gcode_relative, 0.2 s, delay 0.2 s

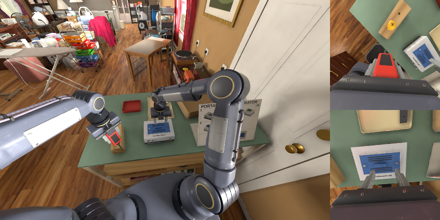R 462 -87 157, 0 0 -100, -11 -99 0, 57. L 343 160 275, 0 -1 -100, 59 -81 1, 42. Base. Camera 41 -9 737, 65 -17 -74, -24 -97 0

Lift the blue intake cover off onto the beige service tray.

T1 G91 G1 X1.0 Y1.1 Z-15.6
T2 G91 G1 X-1.1 Y1.1 Z-0.1 A0.2 B0.2 C0.1 S28.4
